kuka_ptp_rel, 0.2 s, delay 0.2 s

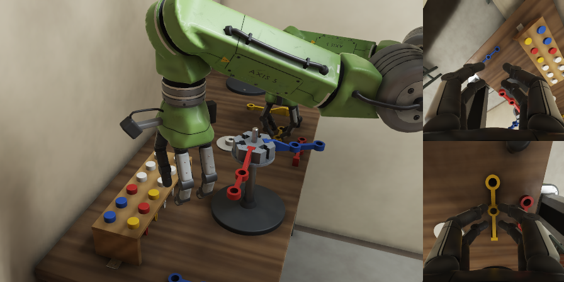R joints 11 -33 58 64 146 108 -43, 392 -257 37, 0 0 -100, -100 4 0, 15, tips 18 -16 147, 18 15 147, -18 16 147, -18 -17 147. L joints 17 -23 87 47 123 144 -119, 462 315 237, 0 0 -100, 71 -71 0, 30, tips 18 23 146, 18 -23 147, -18 -23 147, -18 23 147. Torso joints 804. Base. Camera 273 814 647, 24 -82 -52, -95 -30 3

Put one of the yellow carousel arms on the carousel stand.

R: PTP_REL {A1 -0.04, A2 0.36, A3 -0.59, A4 -0.32, A5 0.35, A6 -0.75, A7 0.39}
R: GRIP(0.0)
R: SET_thumb({thumb_x 0.0, thumb_y 3.1, thumb_z 0.0})
R: SET_index({index_x 0.0, index_y -1.5, index_z 0.4})
R: SET_middle({middle_x 0.0, middle_y -1.8, middle_z 0.5})
R: SET_ring({ring_x 0.0, ring_y 2.9, ring_z 0.0})
L: GRIP(29.6)
